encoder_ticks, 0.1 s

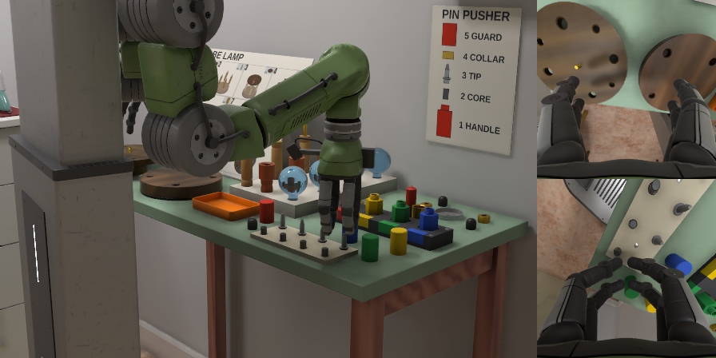R joints -12 -45 40 113 128 138 95, 281 -155 56, 0 1 -100, 71 70 1, 6, tips 18 -12 145, 18 9 143, -18 10 143, -18 -10 143. L joints 69 -36 68 80 60 -147 101, 195 494 110, 0 0 -100, 34 -94 0, 126, tips 18 74 147, 18 -74 147, -18 -74 147, -18 74 147. Torso joints 751. Base. Camera -422 -1125 448, 49 84 -25, 86 -50 0
1917,1536,2506,3330,3506,3614,3130,6,18,-12,145,18,9,143,-18,10,143,-18,-10,143,2830,1642,2819,2964,2727,370,3197,126,18,74,147,18,-74,147,-18,-74,147,-18,74,147,751,0,0,2048

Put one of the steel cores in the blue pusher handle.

1934,1539,2433,3357,3549,3547,3233,19,18,-18,146,18,18,147,-18,18,146,-18,-17,146,2829,1642,2818,2964,2727,371,3197,126,18,74,147,18,-74,147,-18,-74,147,-18,74,147,751,0,0,2048
